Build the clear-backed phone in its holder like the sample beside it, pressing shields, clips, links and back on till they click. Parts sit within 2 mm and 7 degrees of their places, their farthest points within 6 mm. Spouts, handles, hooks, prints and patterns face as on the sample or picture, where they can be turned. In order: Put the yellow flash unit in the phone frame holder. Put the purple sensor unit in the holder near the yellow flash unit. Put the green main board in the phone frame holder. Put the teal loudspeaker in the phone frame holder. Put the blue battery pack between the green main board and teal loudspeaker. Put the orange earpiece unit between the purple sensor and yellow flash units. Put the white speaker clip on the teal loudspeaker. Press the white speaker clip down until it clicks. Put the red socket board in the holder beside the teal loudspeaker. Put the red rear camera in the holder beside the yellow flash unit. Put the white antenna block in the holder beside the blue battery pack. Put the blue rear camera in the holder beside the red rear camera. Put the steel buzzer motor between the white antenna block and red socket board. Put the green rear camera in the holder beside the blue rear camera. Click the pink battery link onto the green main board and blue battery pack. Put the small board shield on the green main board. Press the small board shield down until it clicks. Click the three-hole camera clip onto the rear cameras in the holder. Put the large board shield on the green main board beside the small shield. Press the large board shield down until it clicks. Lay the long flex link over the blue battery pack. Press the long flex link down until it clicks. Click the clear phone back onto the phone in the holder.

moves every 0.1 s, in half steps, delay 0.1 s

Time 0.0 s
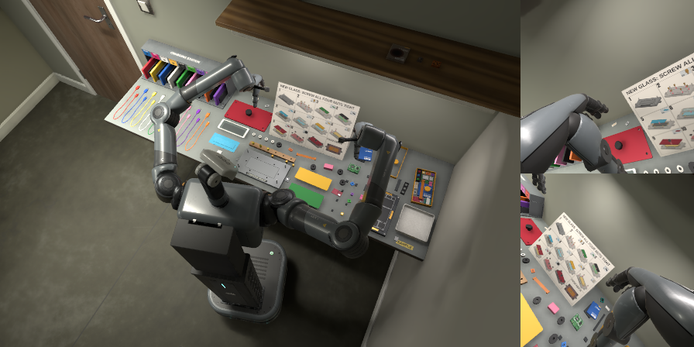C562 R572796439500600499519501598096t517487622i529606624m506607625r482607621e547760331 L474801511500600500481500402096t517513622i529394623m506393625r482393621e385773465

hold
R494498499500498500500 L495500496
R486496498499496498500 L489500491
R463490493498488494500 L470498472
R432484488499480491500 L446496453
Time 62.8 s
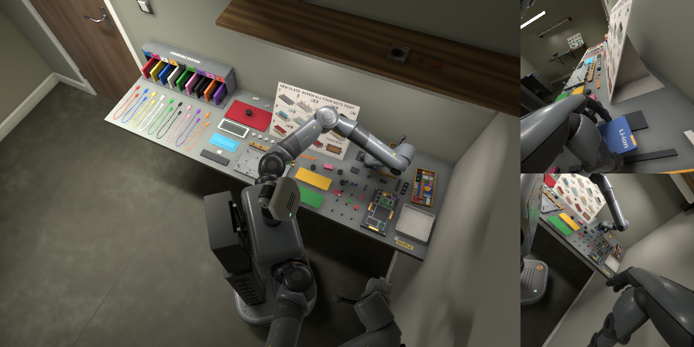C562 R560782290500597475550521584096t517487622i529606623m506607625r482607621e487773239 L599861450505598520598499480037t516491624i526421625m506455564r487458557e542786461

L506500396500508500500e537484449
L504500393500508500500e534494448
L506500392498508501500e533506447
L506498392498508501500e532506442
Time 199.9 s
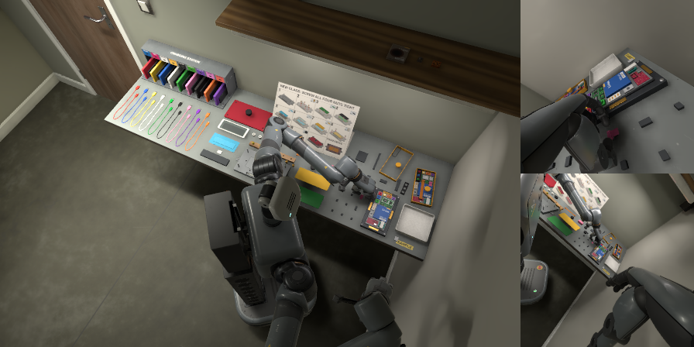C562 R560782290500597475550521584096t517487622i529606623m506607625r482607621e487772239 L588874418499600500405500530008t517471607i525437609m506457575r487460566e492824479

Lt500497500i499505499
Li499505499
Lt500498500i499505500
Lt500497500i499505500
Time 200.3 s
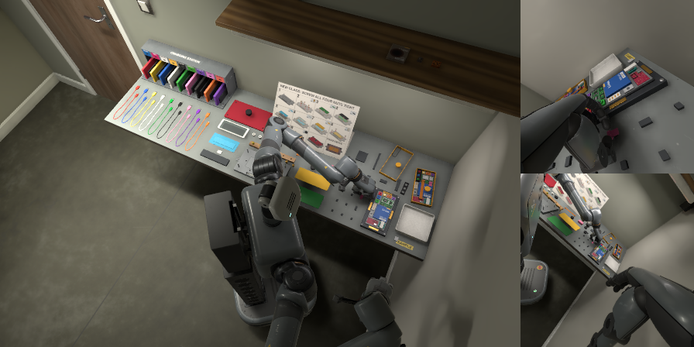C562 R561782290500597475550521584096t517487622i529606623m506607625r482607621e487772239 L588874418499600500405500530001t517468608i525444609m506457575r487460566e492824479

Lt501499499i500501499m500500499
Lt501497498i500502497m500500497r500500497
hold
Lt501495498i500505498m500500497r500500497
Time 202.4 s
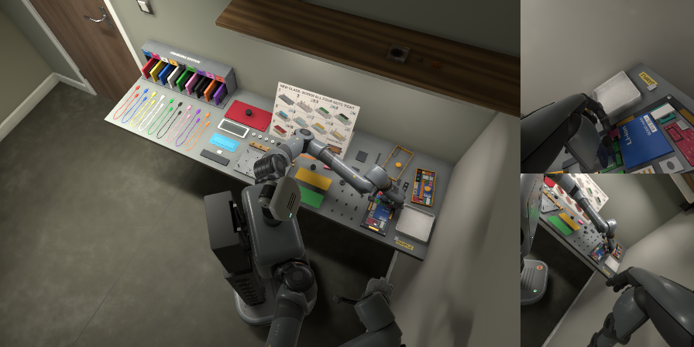C562 R561782290500597475550521584096t517487622i529606623m506607625r482607621e487772239 L614867402499600500405500531001t517468608i525444609m506455565r487458558e521830466

hold
hold
L500500503498502501500
L500504503497502502500
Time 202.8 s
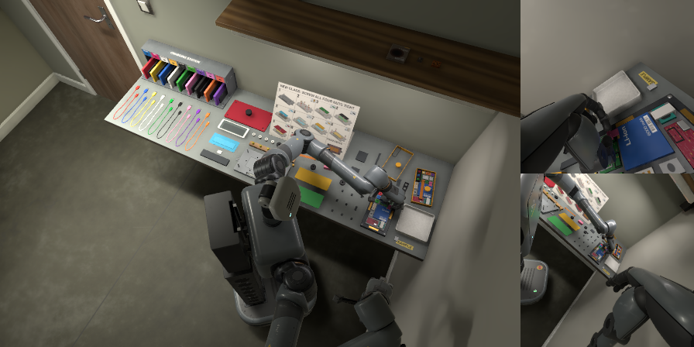C562 R561782290500597475550521584096t517487622i529606623m506607625r482607621e487772239 L615868402500600500405500531001t517468608i525444609m506455565r487458558e521831466

L501506502
L500506500
L500504500
hold
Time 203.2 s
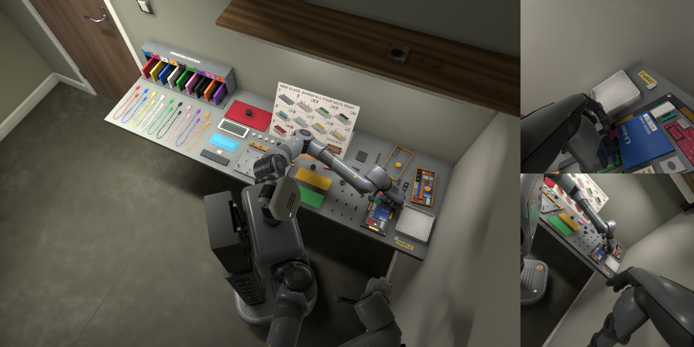C562 R561782290500597475550521584096t517487622i529606623m506607625r482607621e487772239 L615869402499600498405499532001t517468608i525444609m506455565r487458558e521831466

L500502500
hold
hold
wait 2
L500502500t501494498i500506496m500500501
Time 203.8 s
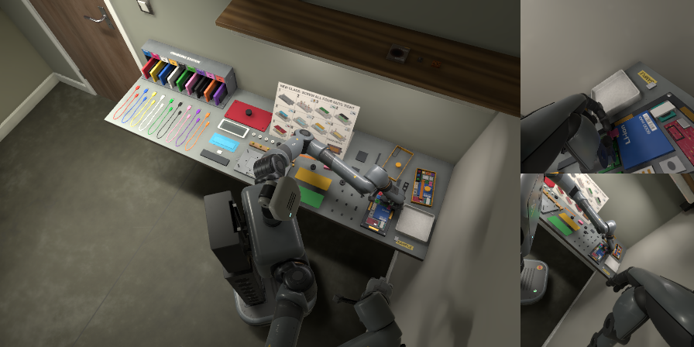C562 R561782290500597475550521584096t517487622i529606623m506607625r482607621e487772239 L615869402499600499405499532001t517468608i525444609m506455565r487458558e521831466

L500504500t501490496i499510494
L498510501t502485493i499513491
L498514501m500500499r500500499
L500520500i499514491r500499499
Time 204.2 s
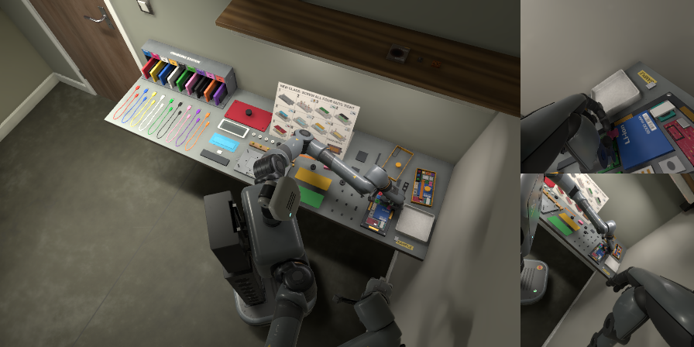C562 R560782290501597475550521584096t517487622i529606623m506607625r482607621e487772239 L615869402499600498405500532001t517468608i525444609m506455566r487458558e520831466

L501524502500500503500m500500498r500499499
L500526503t503485494
hold
L498518501
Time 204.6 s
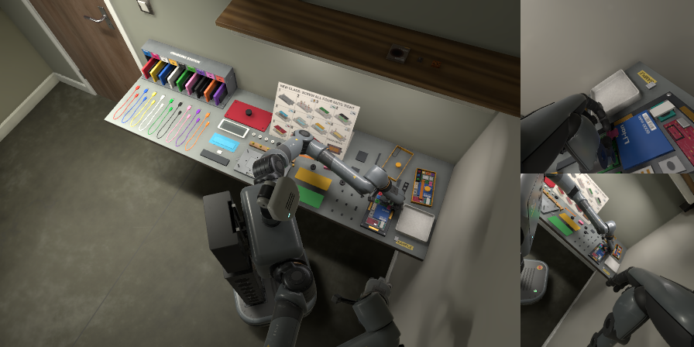C562 R560782290501597475550521584096t517487622i529606623m506607625r482607621e487772239 L615870402500600498405500532002t516468607i525445608m506455564r486457557e521831466

L498512501
L498504501
L498500501
L498498501
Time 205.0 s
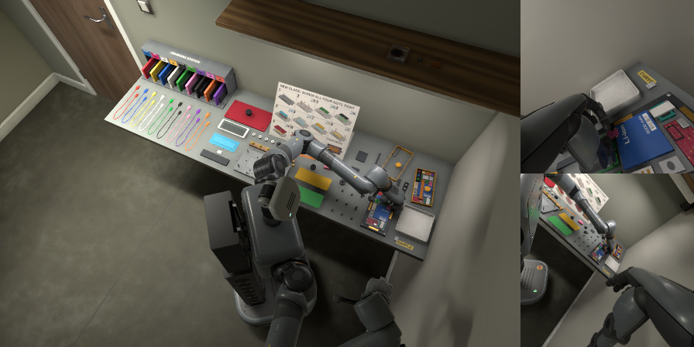C562 R560782290500597475550521584096t517487622i529606623m506607625r482607621e487772239 L615869402498600498405499532001t517468608i525445609m506455563r486457557e521831466

hold
L500500500
hold
Lt502489494i499511493
Lt501496498i500504498
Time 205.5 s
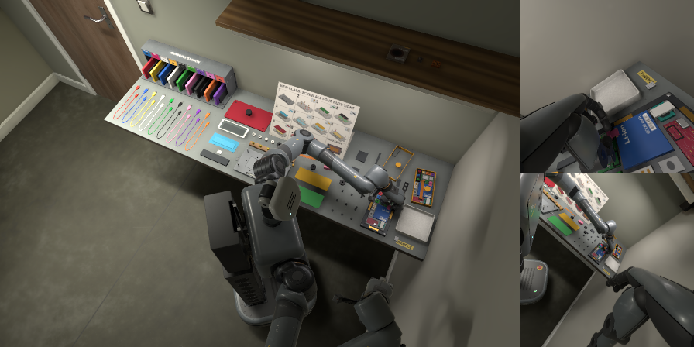C562 R560782290500597475550521584096t517487622i529606623m506607625r482607621e487772239 L615869402498600498405499532001t517467608i525444609m506455563r486457557e521831466

Lt500501500i500499500
Lt500502500
Lt500503500i500497500
Lt500504500i500494500m500500502r500501501
Lt500501500m500501506r500501505
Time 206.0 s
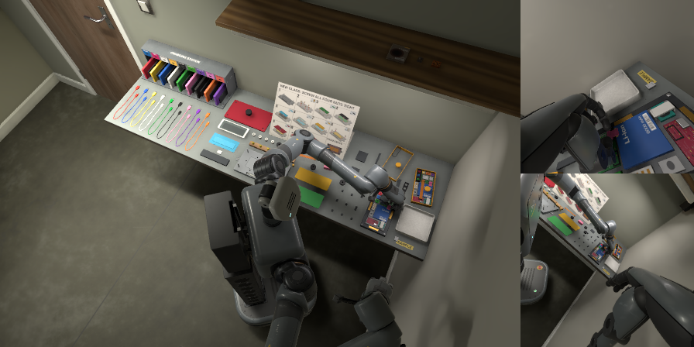C562 R561782290500597475550521584096t517487622i529606623m506607625r482607621e487772239 L615869402498600498405499532004t517469608i525442609m506455564r486457557e521831466

Lt500499500i500497500m500500506r500502507
Lt501498500m500500506r500502507
Lm500500506
Lr500500503
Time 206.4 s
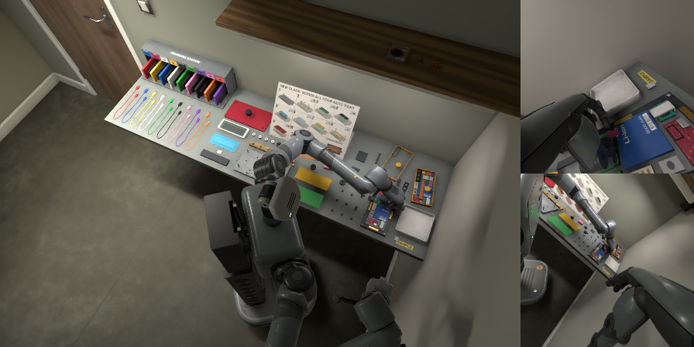C562 R561782290500597475550521584096t517487622i529606623m506607625r482607621e487772239 L615869402498600498405499532006t517469608i525438609m506456571r487460565e521831466

hold
Lm500500501r500500501
L500498500t500503500i500497500
L500486497502500499500t500504500i501496500
L500474490505498496500
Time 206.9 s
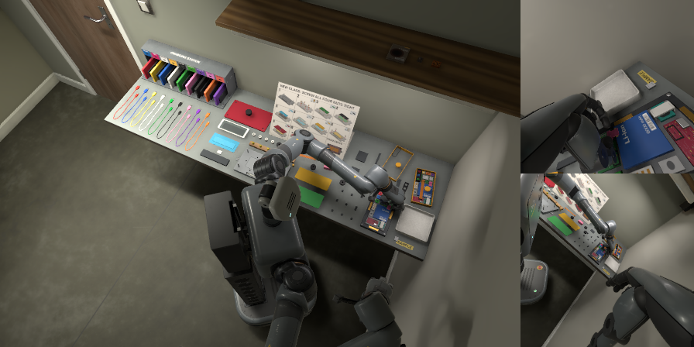C562 R561782290500597475550521584096t517487622i529606623m506607625r482607621e487772239 L615869402498600498405499532006t517469608i525438609m506456575r487460567e521831466

L500470473511494495500
L500476453519490491500t500501500
L503486439525488490500e549502459
L501496430528486487500e557504446
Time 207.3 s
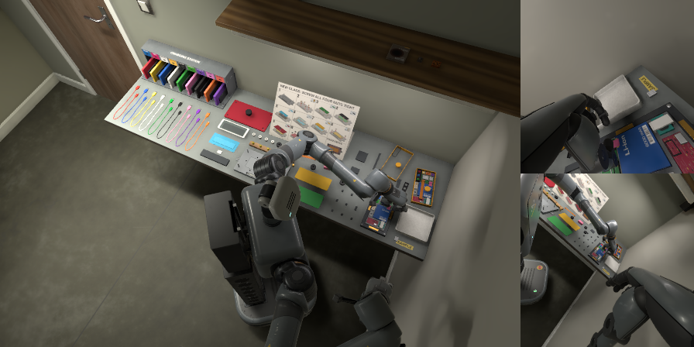C562 R560782290500597475550521584096t517487622i529606623m506607625r482607621e487772239 L615864397502600506404500528011t517473608i526434609m506456575r487460567e525831463

L502500427529484486500
L503502426531484488500
L504508428532484489500
L503518429530486490500
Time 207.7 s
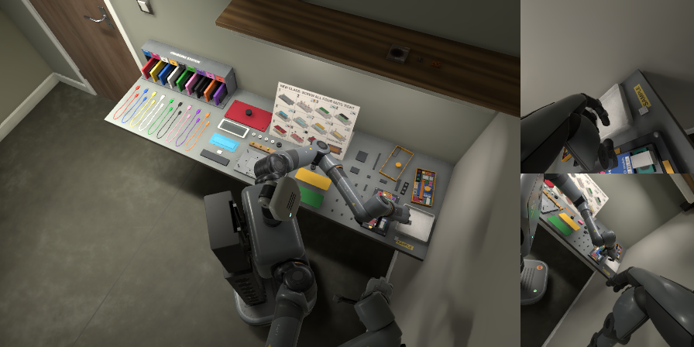C562 R561782290500597475550521584096t517487622i529606623m506607625r482607621e487772239 L616863383509595528402504517011t517473608i526434609m506456575r487460567e538832449

L501534437527488490500
L501544447524490492500
L501538464516494495500
L500524483508496497500
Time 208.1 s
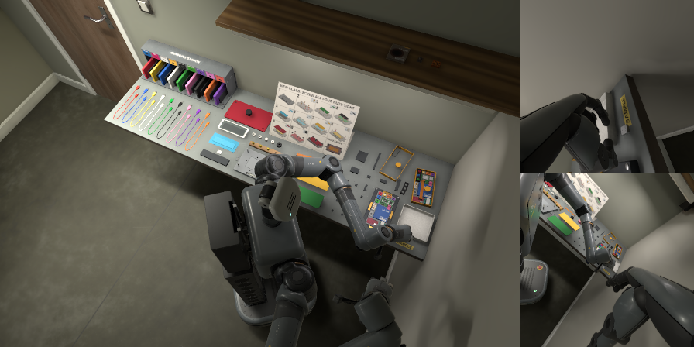C562 R561782290500597475550521584096t517487622i529606623m506607625r482607621e487772239 L617869370511587549401508509011t517473608i526434609m506456575r487460567e547833430

L501510494
hold
hold
hold
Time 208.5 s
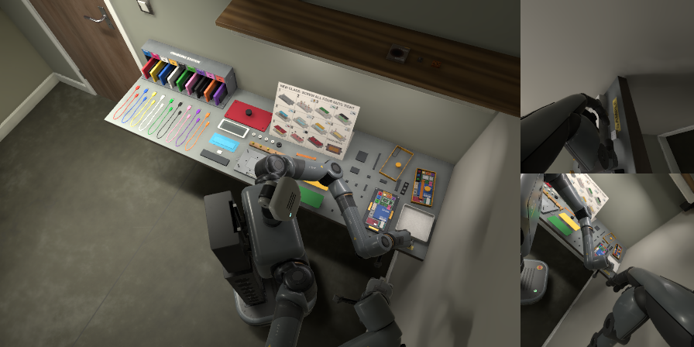C562 R560782290500597475550521584096t517487622i529606623m506607625r482607621e487772239 L617872367512585552401509507011t517473608i526434609m506456575r487460567e547833426

L500506500e502494503
L498510501
L498510501
L500510500
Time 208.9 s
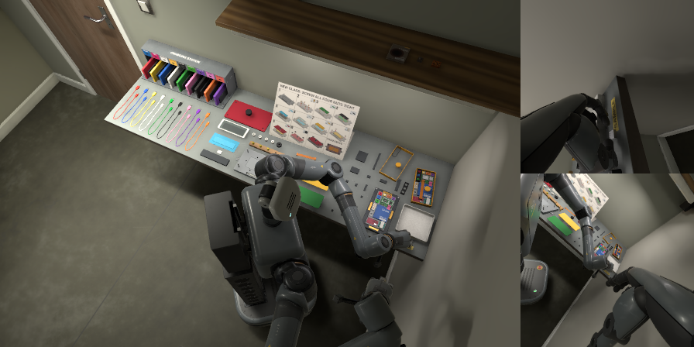C562 R561782290500597475550521584096t517487622i529606623m506607625r482607621e487772239 L617874367512585552401509507011t517473608i526434609m506456575r487460567e547833426

L500506500
L500504500
hold
hold
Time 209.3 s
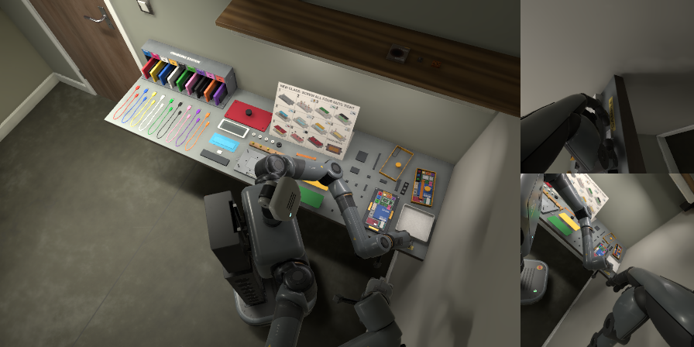C562 R561782290500597475550521584096t517487622i529606623m506607625r482607621e487772239 L617875367512585552401509507011t517473608i526434609m506456575r487460567e547833426

hold
hold
hold
L497498500
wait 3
Lt500495500i500506500
hold
